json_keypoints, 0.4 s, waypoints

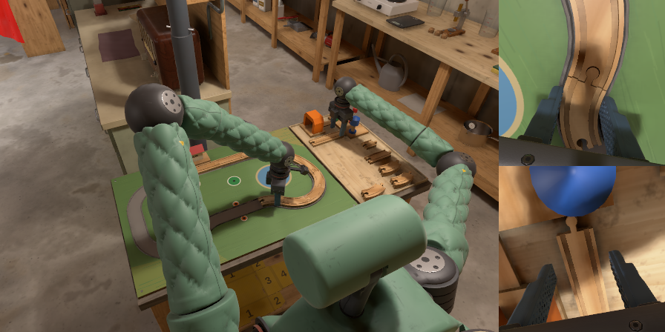R 835 -579 48, 0 0 -100, -100 -1 0, 56. L 599 -158 34, 0 1 -100, -82 57 0, 40. Base. Camera -121 265 965, 67 -29 -68, -41 -91 -2
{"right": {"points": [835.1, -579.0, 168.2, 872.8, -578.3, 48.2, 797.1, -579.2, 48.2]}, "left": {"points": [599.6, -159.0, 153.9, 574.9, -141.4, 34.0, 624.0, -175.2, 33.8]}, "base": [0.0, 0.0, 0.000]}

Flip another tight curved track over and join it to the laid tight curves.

{"right": {"points": [836.9, -579.6, 161.8, 874.7, -578.9, 41.8, 798.9, -579.8, 41.9]}, "left": {"points": [599.8, -158.6, 147.5, 580.9, -145.2, 27.6, 618.0, -170.7, 27.4]}}
